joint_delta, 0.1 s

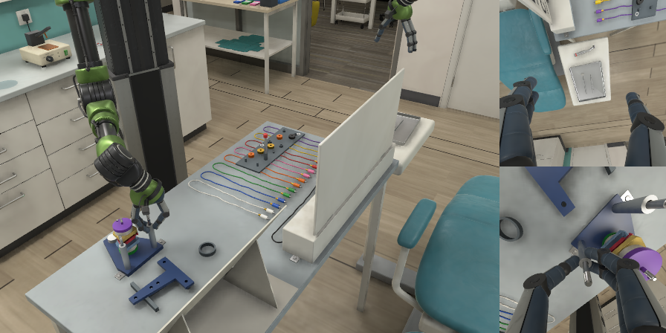R joints 12 11 80 36 -86 98, 539 -256 94, -4 -5 -100, -34 -94 6, 7, tips 0 -12 144, 12 11 146, -12 12 146. L joints 50 81 3 -29 -112 -48, 472 758 394, -1 0 -100, -99 -10 1, 126, tips 0 75 145, 12 -74 147, -12 -74 147. Torso joints 826. Base. Camera 1492 -518 909, -71 44 -55, 55 83 -3

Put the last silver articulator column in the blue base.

R500500501500500502503t500497500i500503500m500503500 L500500501500499500500 B500500500
